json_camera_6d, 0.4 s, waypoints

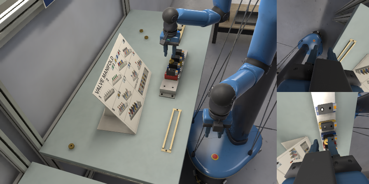R 167 -202 1276, 9 67 73, 95 16 -26, 33. L 288 159 929, 9 67 73, -99 -4 15, 36. Base. Camera 953, -9 -68 -73
{"right": {"position": [0.167, -0.202, 1.276], "rotation": [0.289, -0.722, 0.629, 0.953, 0.156, -0.258], "gripper": 0.033}, "left": {"position": [0.288, 0.159, 0.929], "rotation": [-0.131, 0.738, -0.661, -0.987, -0.037, 0.155], "gripper": 0.036}, "base": [0.000, 0.000, 0.000]}

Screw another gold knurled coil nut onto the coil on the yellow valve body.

{"right": {"position": [0.136, -0.263, 1.339], "rotation": [-0.319, -0.680, 0.660, 0.944, -0.290, 0.157], "gripper": 0.043}, "left": {"position": [0.288, 0.160, 0.929], "rotation": [-0.131, 0.738, -0.662, -0.987, -0.037, 0.155], "gripper": 0.036}, "base": [0.000, 0.000, 0.001]}
